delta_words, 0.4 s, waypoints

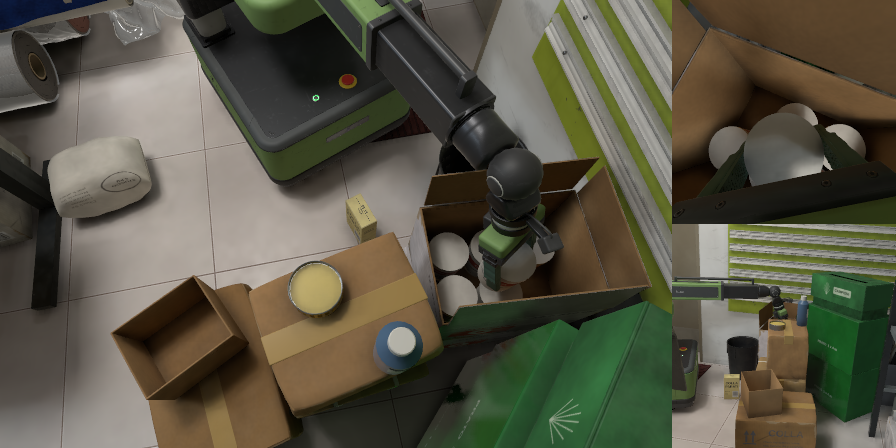R 284 797 231, 23 94 -25, -73 0 -68, 83. Camera 1206, -4 93 37, 100 5 0

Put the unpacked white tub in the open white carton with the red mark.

R away 1 open 27
